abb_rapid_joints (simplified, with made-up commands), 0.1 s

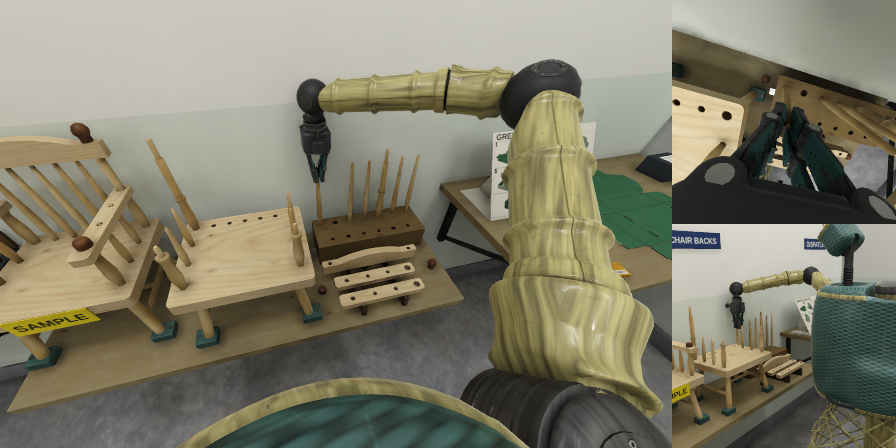R joints 116 45 62 93 108 81 -128, 803 -268 333, 0 0 -100, -17 -99 0, 9. Torso joints 545. Base. Head -24 43. Camera 126 -34 778, 67 -29 -68, -40 -92 0
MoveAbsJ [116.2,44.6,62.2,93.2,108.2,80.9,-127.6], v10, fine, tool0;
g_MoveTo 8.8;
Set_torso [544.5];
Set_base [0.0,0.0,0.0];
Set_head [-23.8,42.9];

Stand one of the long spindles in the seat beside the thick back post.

MoveAbsJ [116.4,44.6,62.2,93.2,108.3,81.0,-127.6], v10, fine, tool0;
g_MoveTo 0.0;
Set_head [-23.7,42.9];
